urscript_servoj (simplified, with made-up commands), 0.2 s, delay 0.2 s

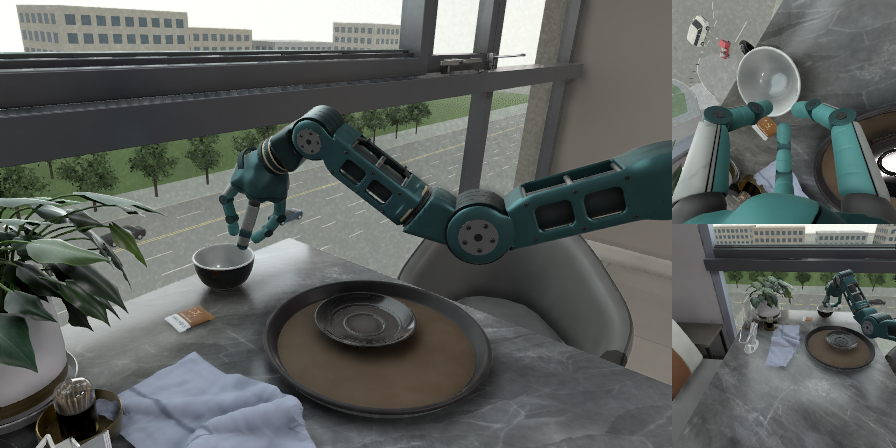R joints 25 58 65 -14 -66 -166, 683 -325 112, 25 -21 -95, -72 61 -32, 25, tips 0 -24 151, 17 10 151, -17 10 151. Torso joints 460. Camera 688 478 448, -18 -91 -36, -98 18 4
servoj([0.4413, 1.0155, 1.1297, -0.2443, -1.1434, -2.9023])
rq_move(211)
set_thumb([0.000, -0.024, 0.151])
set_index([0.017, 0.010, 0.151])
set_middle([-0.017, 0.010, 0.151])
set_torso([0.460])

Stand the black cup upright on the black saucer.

servoj([0.4410, 1.0068, 1.1342, -0.2451, -1.1394, -2.9007])
rq_move(204)
set_thumb([0.000, -0.023, 0.152])
set_index([0.020, 0.012, 0.152])
set_middle([-0.020, 0.012, 0.152])
